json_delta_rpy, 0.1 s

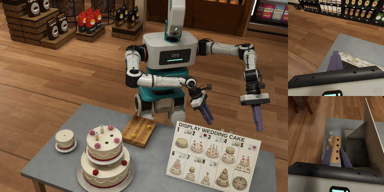R 524 91 1005, 37 45 -81, 76 -65 -1, 30. L 761 204 1131, 70 -6 -71, -6 -100 3, 0. Base. Camera 1504 -615 1979, -77 24 -59, 27 96 4

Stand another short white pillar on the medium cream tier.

{"right": {"position": {"x": 4.1, "y": 20.0, "z": -12.4}, "rotation": {"roll": 0.4, "pitch": -0.4, "yaw": 0.9}}}
